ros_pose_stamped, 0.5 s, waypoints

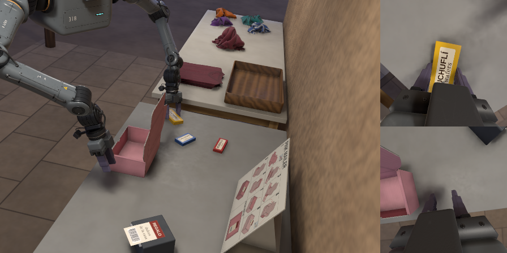R 477 -223 136, 30 16 -94, 46 -89 -1, 40. L 262 405 18, 25 -10 -96, -36 -93 0, 56. Base. Camera 1333 -995 1013, -48 71 -51, 78 62 12
right_pose: {position: {x: 0.4767, y: -0.2235, z: 0.1358}, orientation: {x: -0.956, y: -0.235, z: -0.169, w: 0.044}}
right_gripper: {position: 0.0400}
left_pose: {position: {x: 0.2622, y: 0.4046, z: 0.0183}, orientation: {x: 0.974, y: -0.182, z: 0.131, w: 0.024}}
left_gripper: {position: 0.0556}
base: {forward: 0.0000, left: 0.0000, turn_left: 0.000}

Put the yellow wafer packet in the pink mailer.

right_pose: {position: {x: 0.4766, y: -0.2236, z: 0.1358}, orientation: {x: -0.956, y: -0.235, z: -0.169, w: 0.044}}
left_pose: {position: {x: 0.2622, y: 0.4046, z: 0.0442}, orientation: {x: 0.974, y: -0.181, z: 0.132, w: 0.027}}
left_gripper: {position: 0.0441}
base: {forward: -0.0002, left: 0.0000, turn_left: 0.000}
